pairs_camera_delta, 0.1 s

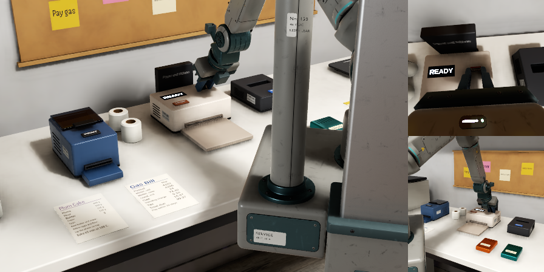R 1 -139 1582, -31 44 84, 86 -25 45, 23. Camera 1414, -1 -90 -44

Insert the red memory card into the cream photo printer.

position x=+0 y=+0 z=+1 rotation rx=-0.4 ry=+0.2 rz=-0.4 grip=+16
